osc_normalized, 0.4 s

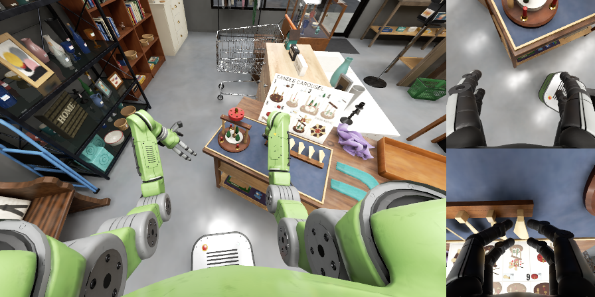R 618 -344 71, 37 -26 -89, 57 82 0, 23, tips 19 -20 147, 18 19 146, -18 19 146, -18 -19 146. L 560 142 128, 19 -42 -89, -88 -47 3, 126, tips 18 74 147, 18 -74 147, -18 -74 147, -18 74 147. Base. Camera 106 -7 738, 57 -6 -82, -10 -100 0

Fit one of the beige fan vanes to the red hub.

[0.027, -0.018, -0.095, 0.001, 0.006, -0.001, 0.64, 0.000, 0.000, 0.000, 0.000, 0.000, 0.000, 0.000, 0.000, 0.000, 0.000, 0.000, 0.000, 0.000, 0.000, 0.000, 0.000, 0.000, 0.000, -1.00, 0.000, 0.000, 0.000, 0.000, 0.000, 0.000, 0.000, 0.000, 0.000, 0.000, 0.000, 0.000, 0.000, 0.000, 0.000]
